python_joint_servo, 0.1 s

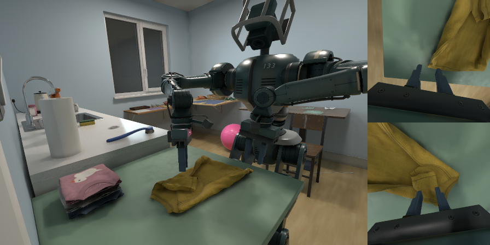R joints 90 15 -100 76 89 -70 113, 546 -20 919, 13 13 -98, 77 60 18, 32. L joints 93 45 -105 126 -94 71 82, 346 117 918, 0 -14 -99, 1 -99 14, 35. Torso joints 402. Base. Camera 897 369 1182, -66 -71 -23, -72 69 -5
right.servo_j([1.571, 0.270, -1.746, 1.324, 1.557, -1.225, 1.972])
right.gripper.move(0.032)
left.servo_j([1.631, 0.778, -1.833, 2.200, -1.644, 1.233, 1.425])
left.gripper.move(0.035)
torso.move(0.402)
base.move(0.000, 0.000, 0.000)

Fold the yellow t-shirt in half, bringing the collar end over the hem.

right.servo_j([1.578, 0.373, -1.725, 1.437, 1.560, -1.207, 1.858])
left.servo_j([1.631, 0.777, -1.833, 2.200, -1.645, 1.233, 1.426])
